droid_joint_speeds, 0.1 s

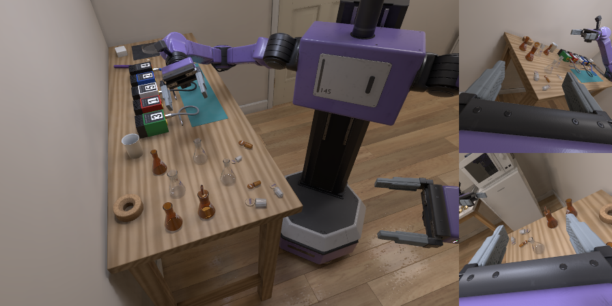R joints 138 118 68 121 104 69 -42, 446 -387 245, 71 63 -32, 58 -78 -24, 94. L joints 132 49 28 97 56 -62 96, 562 142 190, 20 -97 -13, -92 -24 32, 94. Torso joints 630. Camera 958 33 647, -63 -36 -69, -45 89 -6

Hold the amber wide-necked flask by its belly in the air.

[-0.08, -0.78, -0.18, -0.06, -0.64, 0.32, 1.17, 0.00, 0.01, 0.00, 0.00, 0.00, 0.00, 0.00, 0.00, 0.00, -0.001]
